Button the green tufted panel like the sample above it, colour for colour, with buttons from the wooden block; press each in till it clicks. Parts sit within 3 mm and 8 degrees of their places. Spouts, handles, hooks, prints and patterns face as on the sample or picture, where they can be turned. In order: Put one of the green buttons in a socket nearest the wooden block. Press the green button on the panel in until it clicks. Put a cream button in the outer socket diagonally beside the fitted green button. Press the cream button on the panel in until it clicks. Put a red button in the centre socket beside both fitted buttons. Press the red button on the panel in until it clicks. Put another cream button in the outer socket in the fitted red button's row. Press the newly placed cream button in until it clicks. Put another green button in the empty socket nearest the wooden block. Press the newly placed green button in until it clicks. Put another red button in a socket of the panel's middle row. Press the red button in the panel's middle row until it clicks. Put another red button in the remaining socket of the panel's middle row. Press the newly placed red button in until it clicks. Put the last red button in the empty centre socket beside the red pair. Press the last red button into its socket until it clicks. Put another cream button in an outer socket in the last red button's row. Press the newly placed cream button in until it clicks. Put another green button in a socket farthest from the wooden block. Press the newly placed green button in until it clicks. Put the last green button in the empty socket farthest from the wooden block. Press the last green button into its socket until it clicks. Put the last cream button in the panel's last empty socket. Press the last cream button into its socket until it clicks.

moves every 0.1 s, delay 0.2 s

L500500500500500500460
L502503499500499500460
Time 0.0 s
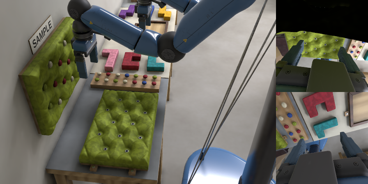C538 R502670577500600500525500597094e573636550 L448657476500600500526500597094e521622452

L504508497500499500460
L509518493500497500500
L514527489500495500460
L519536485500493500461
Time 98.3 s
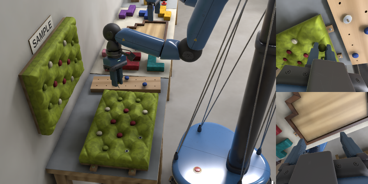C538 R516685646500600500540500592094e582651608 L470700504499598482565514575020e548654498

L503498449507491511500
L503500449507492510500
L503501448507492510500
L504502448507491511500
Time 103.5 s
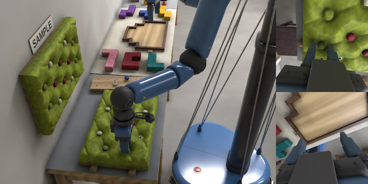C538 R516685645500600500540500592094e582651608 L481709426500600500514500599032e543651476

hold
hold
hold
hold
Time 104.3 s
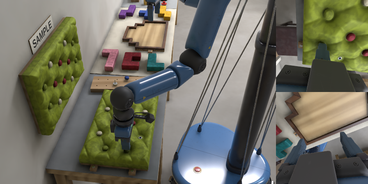C538 R516685645500600500540500592094e582651608 L481710426500600500514500599000e543651476

L500511500
hold
hold
hold
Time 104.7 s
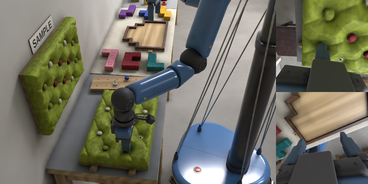C538 R516686646500600500540500592094e582651608 L481711426499600500514500599000e543651476

R496500494500499500460 L500500500
R494501489500498501460 L500488500500500500536
R492503482500497501460 L499478499
R490505475500495502460 L500476500
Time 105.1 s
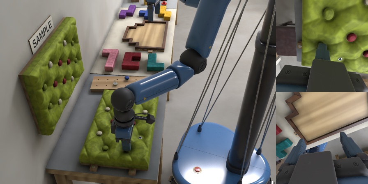C538 R515686643499600500538500592089e582651607 L481709426500600500514500599000e544651476

R486507466500493503460 L501480501
R483508458500493504460 L501487500
R481508453500492504500 L500494499
R479508451500491504500
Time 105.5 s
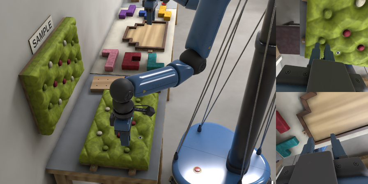C538 R509689629495600500530502595031e583652602 L481700426499600500514500599029e543651476

R479508450500491505500
R479508450500491505500
R479507451499491504500
R479507451499492504500
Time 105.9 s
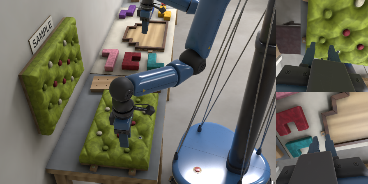C538 R499693607489599500516502599020e583652597 L481700426500600500514500599036e543651476

R479507450500492504500
R479506450500491505500
R479506451499491505500 L500500500
R479506452499491504500
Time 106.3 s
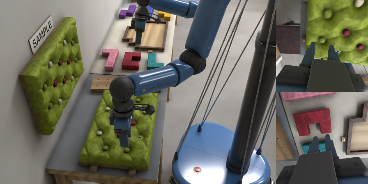C538 R489696582482598497501503600020e579651591 L481700426500600500514500599036e543651476

R480506453500491504500
R480506454500491505500
R481506455499491504500
R482506457499491504500
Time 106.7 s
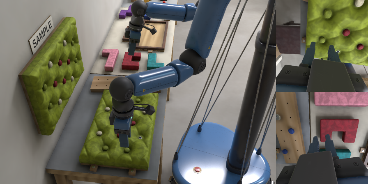C538 R480699561477597495488503599020e572648585 L481700426500600500514500599036e543651476

R482507458500491505500
R483507460500491505500
R484506463500492504500
R485506466500492504500
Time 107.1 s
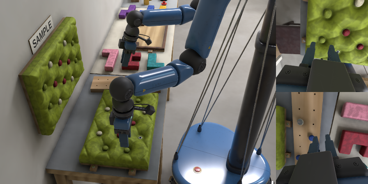C538 R473702543472596491474501597020e565643577 L481700426500600500514500599036e543651476

R488506473499493504500
R491505480499494503500
R494503487500496502500
R497501492500498501500
